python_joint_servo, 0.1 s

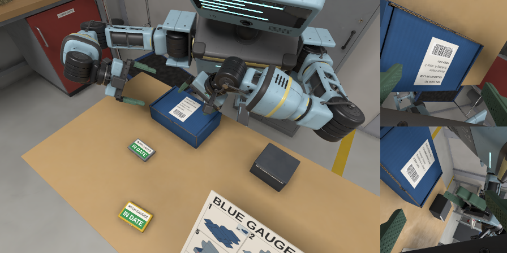R joints 120 88 -74 114 157 -89 -8, 341 -301 225, -29 84 -46, -50 28 82, 110. L joints 127 7 -75 107 107 -71 -95, 327 -138 180, -25 -49 -83, -21 -81 54, 110. Torso joints 315. Base. Camera 855 -63 712, -61 -10 -79, -19 98 3
right.servo_j([2.095, 1.535, -1.289, 1.992, 2.738, -1.553, -0.145])
right.gripper.move(0.110)
left.servo_j([2.221, 0.120, -1.318, 1.873, 1.874, -1.231, -1.656])
left.gripper.move(0.110)
torso.move(0.315)
base.move(0.000, 0.000, 0.000)

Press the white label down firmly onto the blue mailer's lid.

finish()
